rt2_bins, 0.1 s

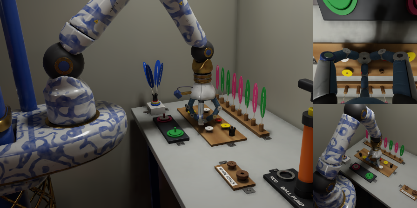R 494 -20 23, 0 0 -100, 61 80 -1, 28, tips 0 -24 132, 18 11 132, -19 10 132. Base. Camera -19 -911 475, 34 88 -35, 92 -38 -6

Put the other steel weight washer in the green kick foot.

0 122 127 135 128 128 128 232 128 128 128 128 128 128 128 128 128 128 128 128
